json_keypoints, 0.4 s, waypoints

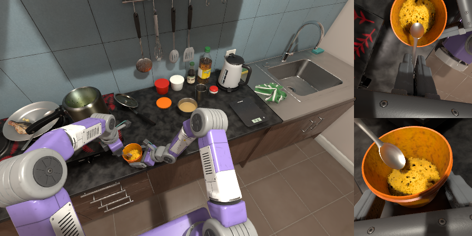R 505 25 844, 48 71 -52, 83 -56 0, 86. L 494 88 955, 2 -1 -100, -95 -32 -1, 8. Camera 42 -28 1663, 60 -23 -77, -36 -93 0
{"right": {"points": [448.1, -60.6, 905.8, 461.4, 54.3, 843.6, 549.6, -5.1, 843.8]}, "left": {"points": [491.9, 88.4, 1075.4, 480.5, 83.3, 955.3, 507.0, 92.1, 955.6]}}

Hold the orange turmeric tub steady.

{"right": {"points": [448.2, -60.8, 905.7, 465.3, 51.5, 843.8, 545.6, -2.4, 843.7]}, "left": {"points": [495.4, 75.4, 1068.1, 485.6, 78.8, 948.1, 504.6, 85.1, 948.4]}}
